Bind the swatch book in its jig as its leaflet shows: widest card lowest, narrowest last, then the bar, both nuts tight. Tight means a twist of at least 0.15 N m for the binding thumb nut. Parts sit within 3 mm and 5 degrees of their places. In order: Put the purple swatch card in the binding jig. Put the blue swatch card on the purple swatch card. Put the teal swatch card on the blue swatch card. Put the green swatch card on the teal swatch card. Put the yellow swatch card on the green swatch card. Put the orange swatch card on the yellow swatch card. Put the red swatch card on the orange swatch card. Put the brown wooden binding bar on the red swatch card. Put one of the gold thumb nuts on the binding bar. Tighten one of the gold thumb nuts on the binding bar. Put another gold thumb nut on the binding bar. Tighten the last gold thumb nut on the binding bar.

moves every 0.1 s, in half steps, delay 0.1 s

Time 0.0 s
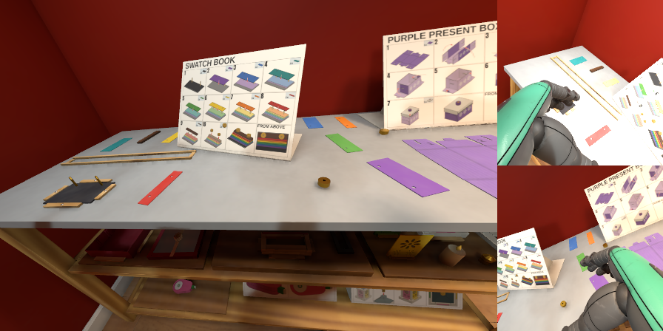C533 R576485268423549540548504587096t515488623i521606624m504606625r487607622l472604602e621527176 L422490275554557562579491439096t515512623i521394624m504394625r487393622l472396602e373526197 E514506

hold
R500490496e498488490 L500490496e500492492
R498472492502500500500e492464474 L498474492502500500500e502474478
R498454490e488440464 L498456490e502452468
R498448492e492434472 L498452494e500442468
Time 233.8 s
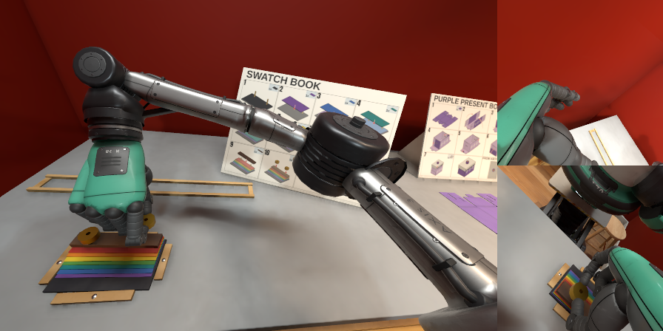C535 R465563288500600500531500405009t517530606i518563608m507545562r490543556l478542551e534526300 L416480216521537591598489482096t515512623i521394624m504394625r487393622l472396602e409536135 E480514

R498502498
hold
hold
hold
R500504498
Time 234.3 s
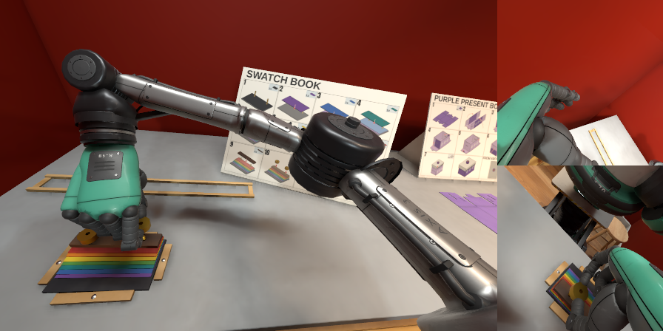C535 R463563288500600500533500406009t517530606i518563608m507545562r490543556l478542551e532526299 L416480216521537591598489482096t515512623i521394624m504394625r487393622l472396602e409536135 E480514

R500508496
R502510494
R502508494
R500510496
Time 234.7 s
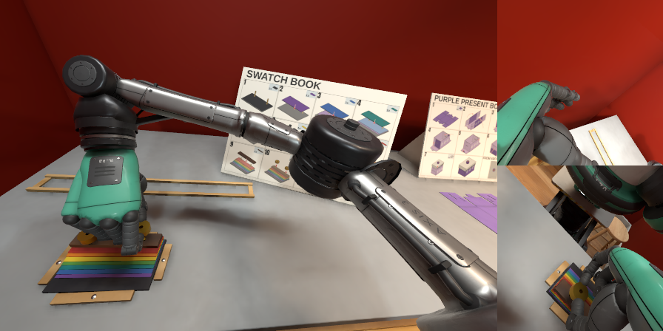C535 R464565287500600500533500406009t517530606i518563608m507545562r490543556l478542551e533527299 L416480216521537591598489482096t515512623i521394624m504394625r487393622l472396602e409536135 E480514

R500508498
R502506500
hold
R498502500
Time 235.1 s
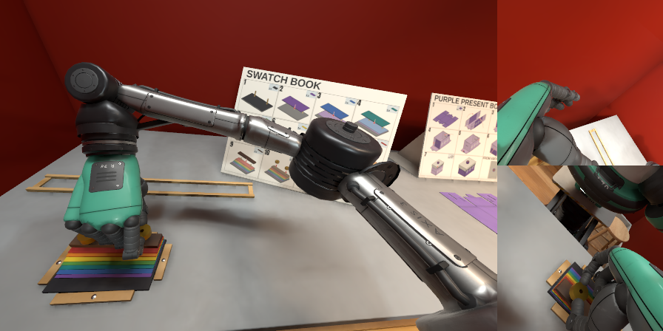C535 R464567287500600500533500406009t517530606i518563608m507545562r490543556l478542551e533528300 L416480216521537591598489482096t515512623i521394624m504394625r487393622l472396602e409536135 E480514

hold
R498500498
R502500498
R504500498
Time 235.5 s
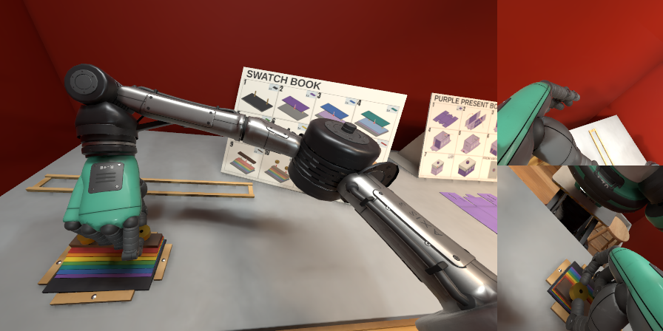C535 R463567286500600500533500406009t517530606i518563608m507545562r490543556l478542551e533528299 L416480216521537591598489482096t515512623i521394624m504394625r487393622l472396602e409536135 E480514

R502502500
R500504500
R500506500
R500506500
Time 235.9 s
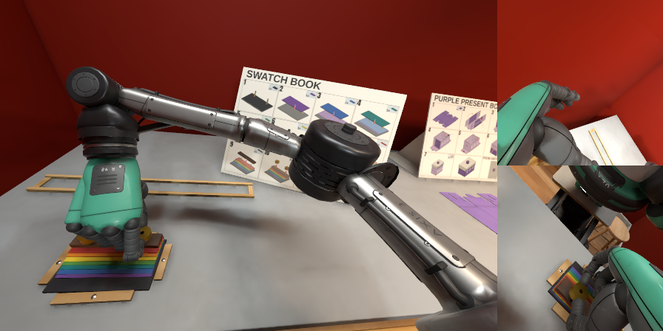C535 R464568286500600500533500406009t517530606i518563608m507545562r490543556l478542551e533529300 L416480216521537591598489482096t515512623i521394624m504394625r487393622l472396602e409536135 E480514

R500504500
hold
hold
R500504502500546500500e537500510
R498504504500592500500
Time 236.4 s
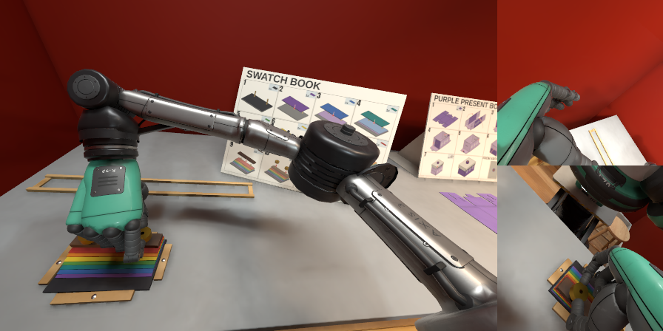C535 R464568286500600500533500406010t517530606i519563608m507545562r490543556l478542551e533529300 L416480216521537591598489482096t515512623i521394624m504394625r487393622l472396602e409536135 E480514

R500504504500612500500e601500515
R500504504500614500500
R500506504500616500500e608482496
R500506504500616502500
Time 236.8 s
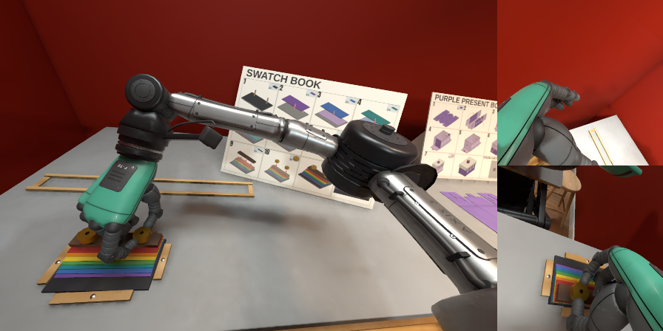C535 R463568287501600501462501407010t517529606i519563607m507545562r490543556l478542551e551528303 L416480215521537591598489482096t515512623i521394624m504394625r487393622l472396602e408536135 E480514

R500504504500614502500
R500504504500610502500e567438476
R500504504500602502500e543418472
R502504504500594502500
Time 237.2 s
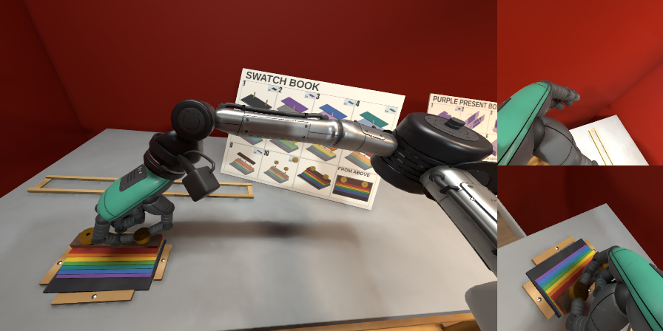C535 R463569288501600500407501464010t517529606i519563607m507545562r490543556l478542551e568520301 L416480216521537591598489482096t515512623i521394624m504394625r487393622l472396602e408536135 E480514

R502502502500590500500e501424472
R502502502500588500500
R502504502500588500500e470468494
R502504502502596500500e450486505
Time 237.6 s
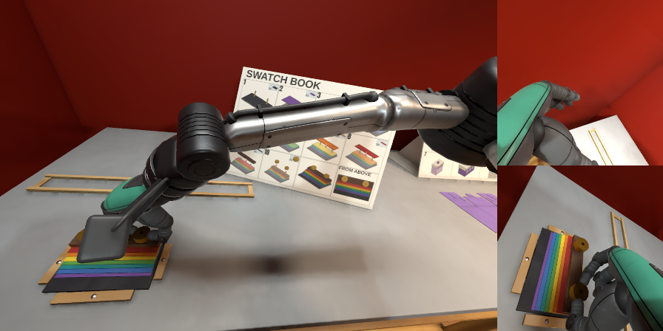C535 R464569288500600500404500529010t517529606i519563607m507545562r490543556l478542551e570504295 L416480216521537591598489482096t515512623i521394624m504394625r487393622l472396602e408536135 E480514

R502504502502608500500
R502502500502614500500e401458489
R500502500502616498500
R500502500500616498500e385472478
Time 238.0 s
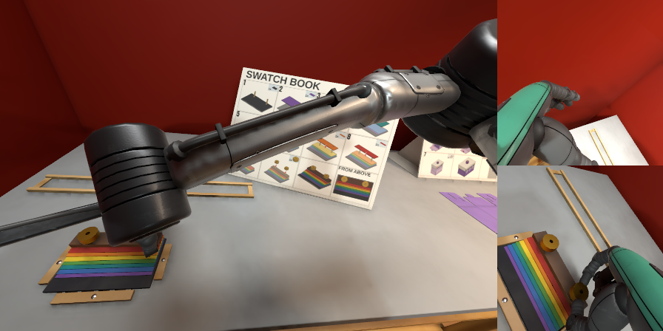C535 R465569288499600499449500586010t517529606i519563607m507545562r490543556l478542551e557499294 L416480216521537591598489482096t515512623i521394624m504394625r487393622l472396602e408536135 E480514

R500502500500616500500
R500502500502616498500e399500477
R500504498502616498500
R500504498502616498500e426534494
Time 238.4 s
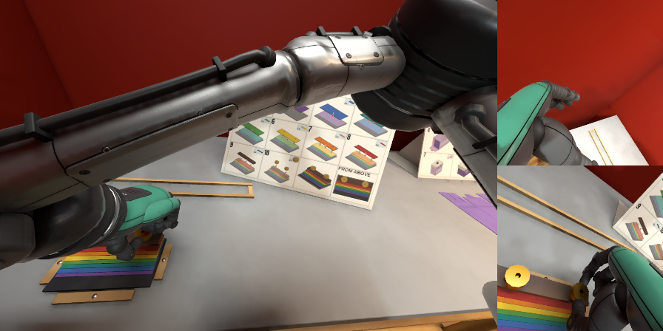C535 R465569288499600499530501595010t516529606i519563608m507545562r490543556l478542551e535496289 L416480216521537591598489482096t515512623i521394624m504394625r487393622l472396602e408536135 E480514

R500504498500614498500t502504498i501494497e443568515
R500504498500598498500t501502499i500497499e454552508
R500504498500576498500t500500499i500501500e460468460
R500502500500564500500t499499500e455410414
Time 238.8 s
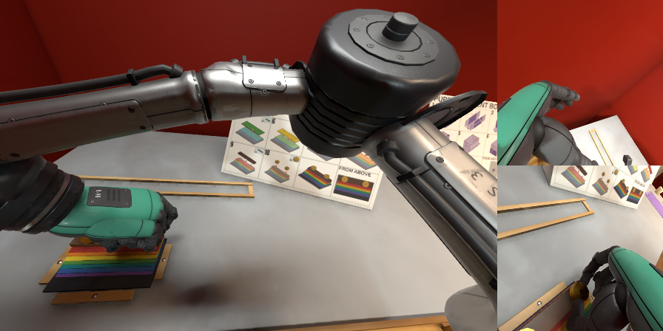C535 R465569287500600500588500547010t517529606i519563607m507545562r490543556l478542551e523505289 L416480216521537591598489482096t515512623i521394624m504394625r487393622l472396602e408536135 E480514

R500500502500560502500t499498500i500502500e453418404
R500498504500542502500t500497501i500502500e467456436
Rt500496500i499503500
Ri500503500
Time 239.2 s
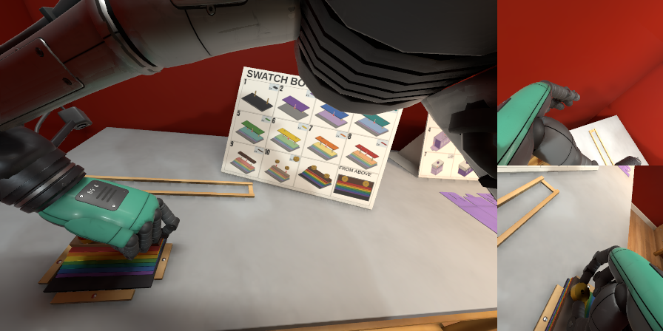C535 R465569286500600500600500509013t515527607i518565608m507545562r490543556l478542551e515490272 L416480215521537591598489482096t515512623i521394624m504394625r487393622l472396602e408536135 E480514

Rt500498500i500502500
R500498500500498500500t501500500i500501500m500499503r500499502l500499502
R500498498500464500500t501501500m500498507r500499504l500499503e517504517
R502500496500418500500i499500500m500498508r500497505l501498506e540514544
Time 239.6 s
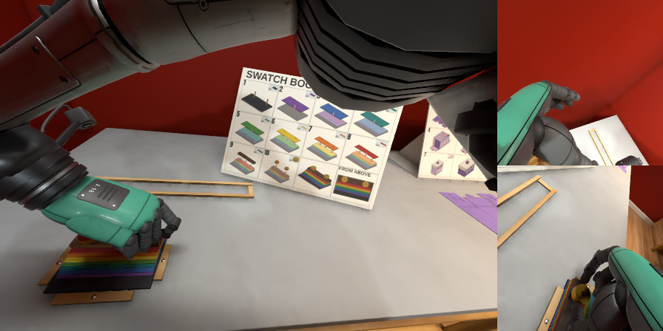C535 R465569287500600500600500508017t516524607i518568608m507545563r490542556l478541551e515490272 L416480216521537591598489482096t515512623i521394624m504394625r487393622l472396602e408536135 E480514

R502502498500392500500m500499507r500499506l500500504e559528565
R502500502500386500500m499501505l500500502e566534567
R500498504500388500500r500501503l500500502
R500500502500388500500r500500502e576508536
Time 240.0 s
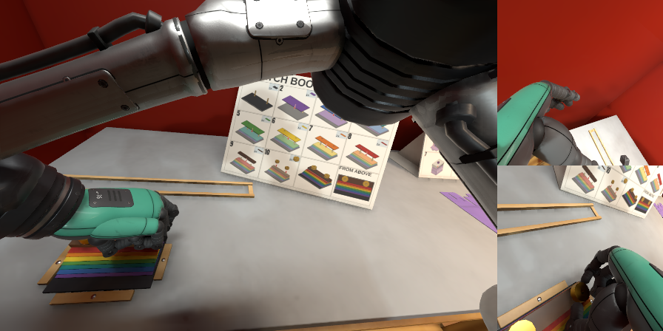C535 R465569287500600499572500569015t516525606i517568608m506543572r490540563l478540556e525494283 L416480216521537591598489482096t515512623i521394624m504394625r487393622l472396602e408536135 E480514

R500500502500386500500m500500501r500500502
R500500504500386500500l500500502
R500500504500386502500e605512523
R500500502500386502500l501500501
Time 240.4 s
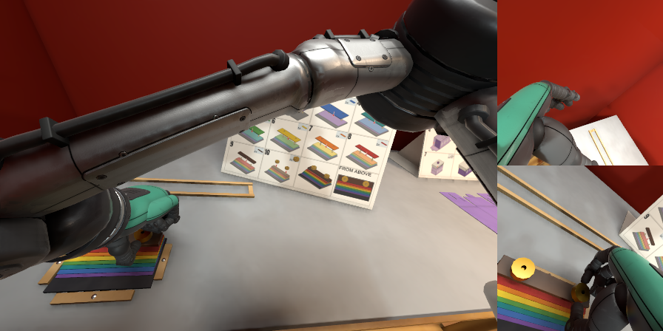C535 R465569287501600500497500600016t516525606i517568608m506544574r490540565l478540558e542496291 L416480215521537591598489482096t515512623i521394624m504394625r487393622l472396602e408536135 E480514

R500500500500388500500l501499501e607532514
R498502502498388500500
R498502504498394502500
R498502504498402502500e562546507
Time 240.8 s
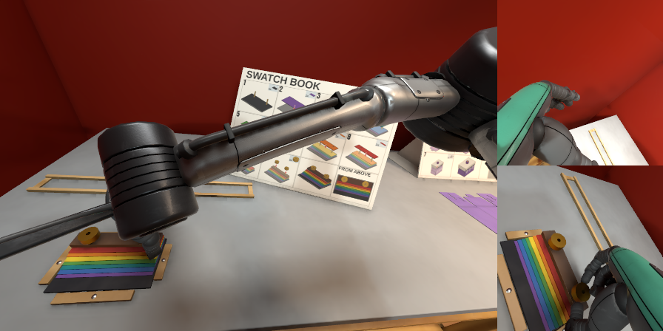C535 R464569288501600500425501566016t516525606i517568608m506544574r490540566l479539560e563503296 L416480216521537591598489482096t515512623i521394624m504394625r487393622l472396602e408536135 E480514

R498500500498408502500
R496500500498410502500
R494502500496410500500e497590526
R496502500496402498500e472604530
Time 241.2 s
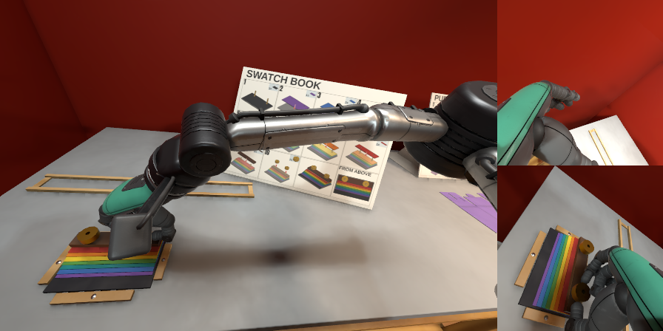C535 R464569288500600501400500502016t516525606i517568608m506544574r490540566l479539560e572513298 L416480215521537591598489482096t515512623i521394624m504394625r487393622l472396602e408536135 E480514

R498502500496392500500
R496502498498388500500
R496500494498386500500
R496500494498384498500e396516507
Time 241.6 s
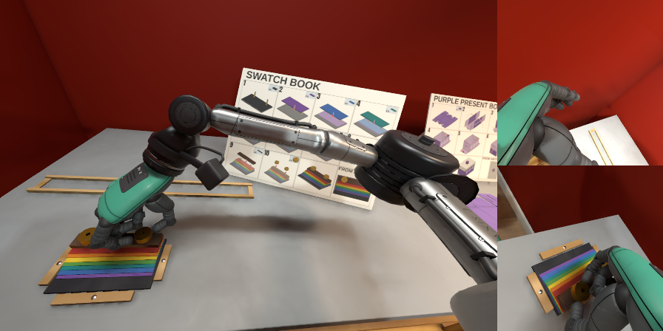C535 R463569288500600501425501433016t516525606i517568608m506544574r490540566l479539560e562531303 L416480216521537591598489482096t515512623i521394624m504394625r487393622l472396602e408536135 E480514

R498500494498384498500t501502500i500498500e392494498
R500500494500386498500t501505500i501495500e393484490
R500496494500390498500e399476481
R500498496500422498500t500502500i500495500
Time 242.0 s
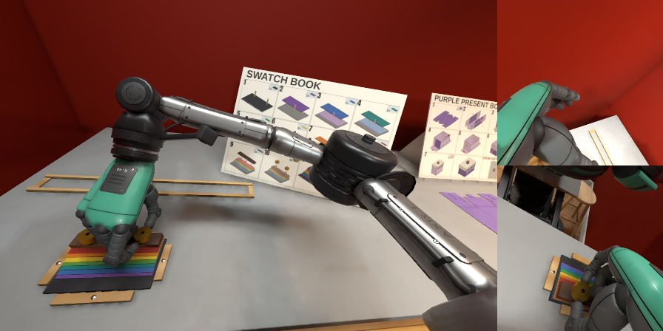C535 R463569287499600500499500400013t517527606i517566608m506544574r490540566l479539560e541532302 L416480216521537591598489482096t515512623i521394624m504394625r487393622l472396602e408536135 E480514

Rt500499499i500499499
Rt500502498i500497498m500500498r500500499l500501498
R502500500502500498500m500500497r500500497l501500497
R500498500502502498500t500503499m500500497
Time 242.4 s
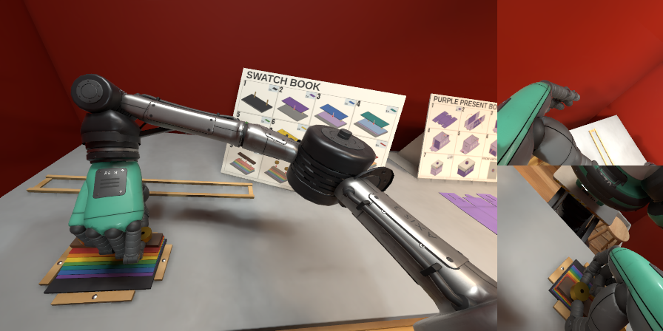C535 R463569287499600499533500406011t517528606i518564608m506544574r490540566l479539559e533531300 L416481216521537591598489482096t515512623i521394624m504394625r487393622l472396602e408536135 E480514

R500498500500536500500t500502500m500500497r500500497l500500497e530494508
R500500502500582500500m500500497r500500497
R502500504500608500500i500497499m500500497e599500515
R502500504500614500500t501502499i501496499m500500497r500501498l500501498
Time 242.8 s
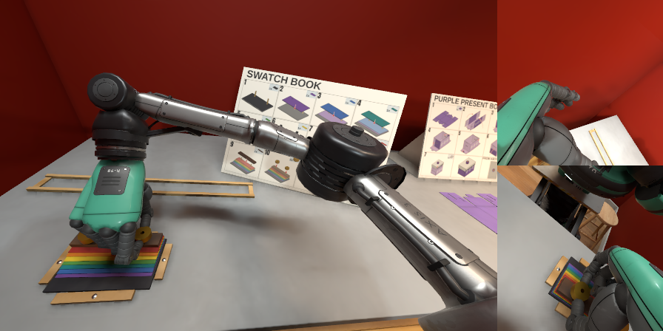C535 R463569287500600500506500400009t517529606i518564607m506544569r490540562l479539556e539530302 L416480215521537591598489482096t515512623i521394624m504394625r487393622l472396602e408536135 E480514

R502502504500616502500t501503499i501495499m500500497r500501498e608486500
R502502504500616502500i501494498m500500497r500501497l501501498
R502500504500614502500t501504498l501501498e593460483
R504500502500612502500t501505498i501494498m500501498r500501498l500501498e575440476
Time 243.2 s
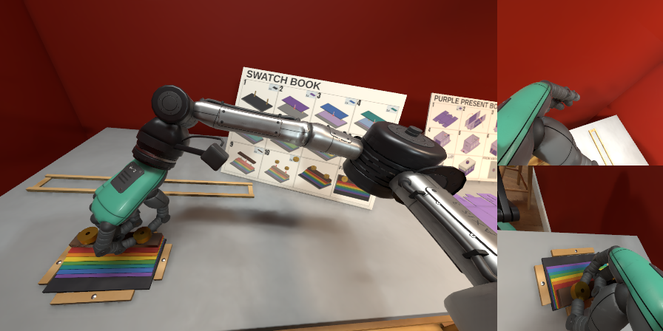C535 R463569288501600501431501428009t517530606i518563607m506544566r490541559l479540554e560527303 L416480216521537591598489482096t515512623i521394624m504394625r487393622l472396602e408536135 E480514

R504498500500604502500r500501498e553426473
R504500500500594502500m500501498l500501499 Le506502496
R502500500500590502500r499501499
R502498498500588502500
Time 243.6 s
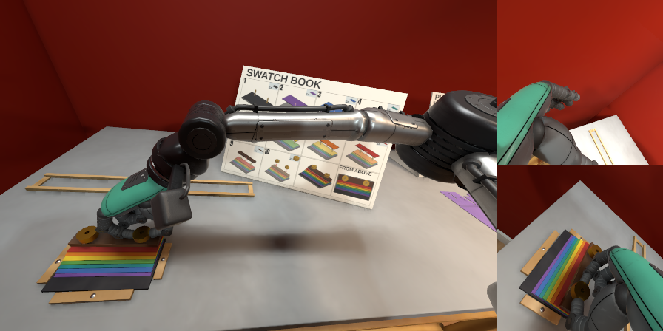C535 R464569288501600500400501495009t518530606i518563607m506545564r490542557l478541552e571513298 L416480215521537591598489482096t515512623i521394624m504394625r487393622l472396602e408535135 E480514

R502500498500588500500e472468493
R502500498502594500500e456484504
R502500498502604500500
R502500498502612498500e406462495
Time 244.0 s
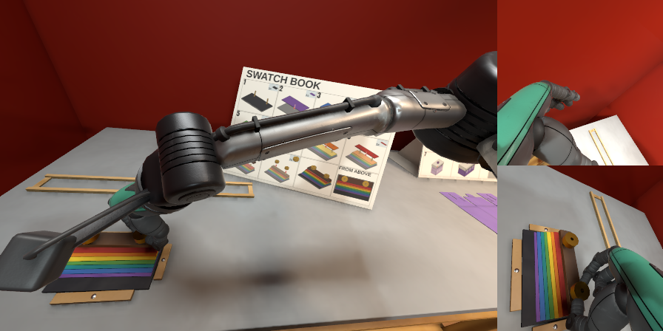C535 R465569288500600499417500556009t518530606i518563608m506545563r490543556l478542551e567505296 L416480216521537591598489482096t515512623i521394624m504394625r487393622l472396602e409536135 E480514

R500498498502614498500
R500498496502616498500e385468480
R500500496500616498500
R500498496500616498500e394488471
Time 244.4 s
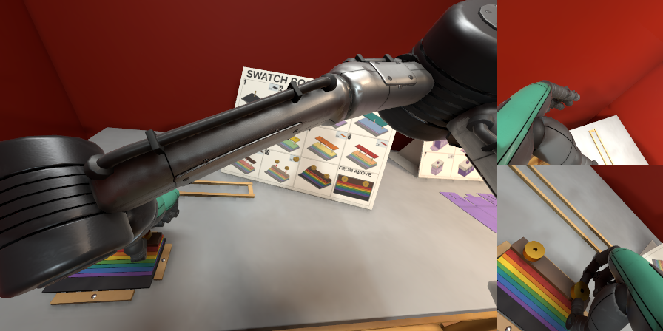C535 R465569288499600499484500599009t518530606i518563608m506545563r490543556l478542551e547498293 L416480216521537591598489482096t515512623i521394624m504394625r487393622l472396602e409536135 E480514

R500500496500614498500e406496471
R498500496500614498500e419528488
R498500494500616498500e439576517
R498500494498602498500t500502499i500497498
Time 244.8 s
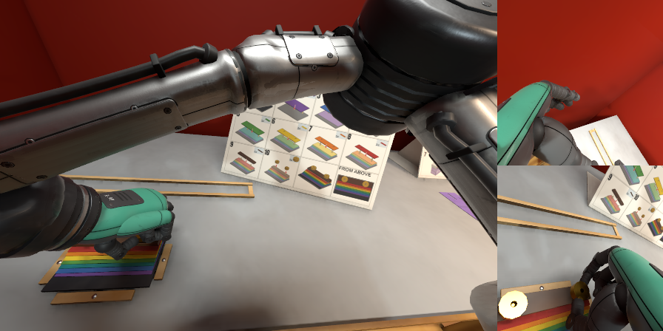C535 R465569287499600501562500578009t518530606i518563608m506545563r490543556l478542551e528499288 L416480216521537591598489482096t515512623i521394624m504394625r487393622l472396602e409536135 E480514

R500502496498576496500t500499500i500499500e458480468
R500500496498558498500i500501500e462412426
R500496498500552500500t500498500i500502500e457410410
R500496502498540502500t500498500i500503500e464440424
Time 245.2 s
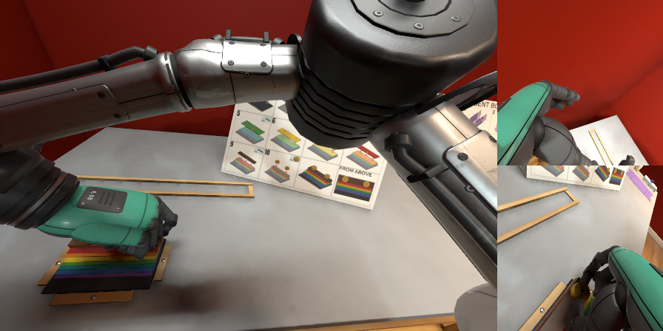C535 R465570286500600501596499529011t517529607i518564608m506545563r490543556l478542551e519498282 L416480216521537591598489482096t515512623i521394624m504394625r487393622l472396602e409536135 E480514

R500496504498484500500t500497500i500503500e499476476
R502498502496424500500t500497500e538508534
R504500500496392500500e562530567
R502498502500386500500i499501500m500499505r500499502l501498502e569530564
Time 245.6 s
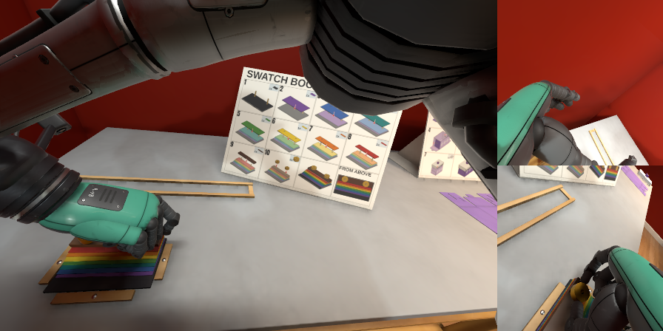C535 R465569286501600500592500538015t517526606i518567608m506545563r490543556l478542551e519491276 L416480216521537591598489482096t515512623i521394624m504394625r487393622l472396602e409536135 E480514

R502498502502386500500m500499506r500498506l500499502
R500500502500386500500t500501500m500500506r500499505l501498505e578508536
R500500502500386500500m500500506l500499503
R500500504500388500500m500500505r500500502e597506525
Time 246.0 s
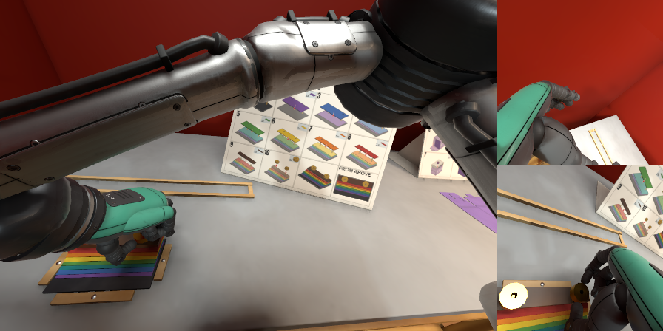C535 R465569287500600500534500594016t517525606i517568608m506544568r490541561l478540554e534495288 L416480216521537591598489482096t515512623i521394624m504394625r487393622l472396602e408536135 E480514

R500500504500388500500m500499504r500500502l500500502
R500500502498386500500m500500502e613526520
R498502502498386502500r500500502
R498500502498388502500r500500502l500500502e599544511
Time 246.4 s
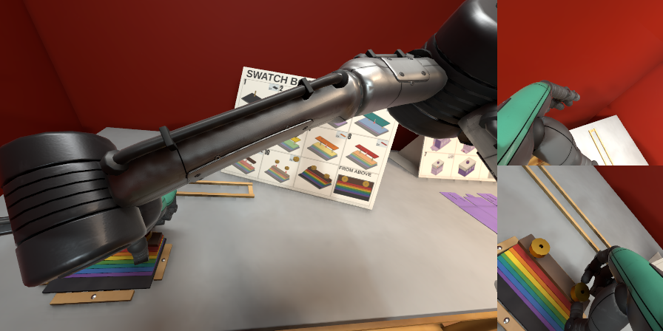C535 R465569288501600500454500589015t517526606i517568608m506543574r490541563l478540557e554498294 L416480216521537591598489482096t515512623i521394624m504394625r487393622l472396602e408536135 E480514

R498502502498396502500
R498500502498404502500r500499501
R498502502498408502500
R496500502498410502500
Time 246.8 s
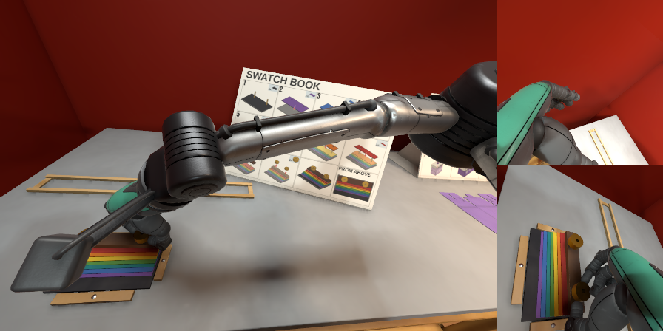C535 R464569288501600501405501532015t517526606i517569608m506544574r490541565l478540559e570508297 L416480216521537591598489482096t515512623i521394624m504394625r487393622l472396602e408536135 E480514

R494500500498408500500l501499501e491592526
R496500500498400500500
R498504498496392498500
R496500496496388500500
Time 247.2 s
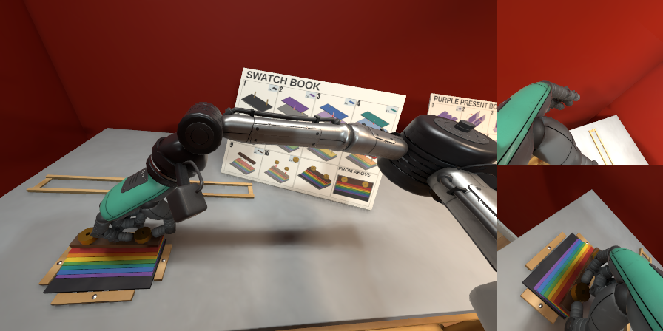C535 R464569288500600502407501464015t517526606i517569608m506544574r490540566l479539560e569525302 L416480216521537591598489482096t515512623i521394624m504394625r487393622l472396602e408536135 E480514

R496500494496386500500
R498500494498384498500
R498500494500384498500t500503500i500497500e390496498
R498498494500386498500t501505500i501495500e391480490
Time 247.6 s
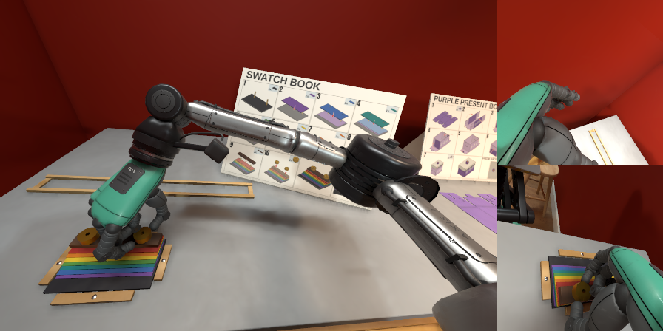C535 R463570288499600501463500407015t517526606i517569608m506544574r490540566l479539560e551534303 L416480216521537591598489482096t515512623i521394624m504394625r487393622l472396602e408536135 E480514

R500498496500394498500i501494500e403474483
R500498496498432496500t500498500i501494500
R500496498500474496500t499500499i500498498l500500499
Rt499503498i500497497m500500498r500500498l500500498
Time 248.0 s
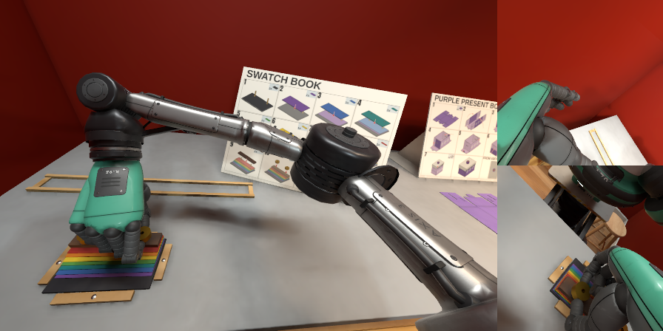C535 R463569287499600499531500405011t518528607i518564609m506544574r490540566l479539560e534530300 L416480216521537591598489482096t515512623i521394624m504394625r487393622l472396602e409536135 E480514

R502498500t500504498i500499498m500500497r500500497l501500497
Rt501503499i501498499m500500497
R500498498500500500500m500500497r500500497l501501497
R500498500500506500500i500497499m500500497
